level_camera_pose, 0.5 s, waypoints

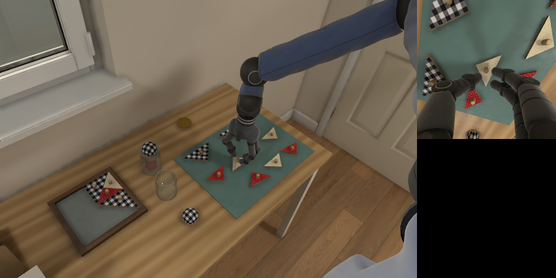R 165 873 750, 0 100 0, 87 0 -49, 18, tips 0 -21 176, 15 20 178, -15 20 178. Camera 1691, 4 72 69, 100 -6 0
R541718438500600500587500451018t500500500i500500500m500500500

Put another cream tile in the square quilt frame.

R541726438500600500587500451004t500508500i500492500m500492500
